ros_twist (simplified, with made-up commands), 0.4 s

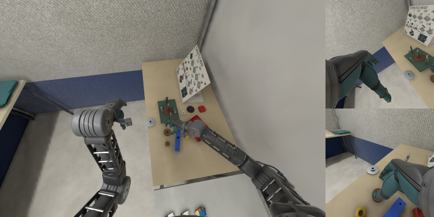R 427 -82 116, -16 45 -88, 94 33 0, 30, tips 15 16 124, 15 77 126, 7 44 74, -10 40 66. L 451 140 380, 0 0 -100, -100 0 0, 96, tips 15 12 123, 21 -106 124, 4 -106 125, -13 -107 122. Base. Head -9 63. Camera 223 -10 847, 45 -7 -89, -15 -99 0

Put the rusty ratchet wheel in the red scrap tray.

right_twist: {linear: {x: 0.209, y: -0.040, z: 0.079}, angular: {x: 0.00, y: 0.00, z: 0.00}}
right_gripper: {position: 0.029}
right_thumb: {thumb_x: 0.000, thumb_y: 0.000, thumb_z: 0.000}
right_index: {index_x: 0.000, index_y: 0.000, index_z: 0.000}
right_middle: {middle_x: 0.000, middle_y: 0.000, middle_z: 0.000}
right_ring: {ring_x: 0.000, ring_y: 0.000, ring_z: 0.000}
left_twist: {linear: {x: 0.000, y: 0.000, z: 0.000}, angular: {x: 0.00, y: 0.00, z: 0.00}}
left_gripper: {position: 0.096}
left_thumb: {thumb_x: 0.000, thumb_y: 0.000, thumb_z: 0.000}
left_index: {index_x: 0.000, index_y: 0.000, index_z: 0.000}
left_middle: {middle_x: 0.000, middle_y: 0.000, middle_z: 0.000}
left_ring: {ring_x: 0.000, ring_y: 0.000, ring_z: 0.000}
cmd_vel: {linear: {x: 0.000, y: 0.000}, angular: {z: 0.000}}
head: {pan: 0.00, tilt: 0.00}
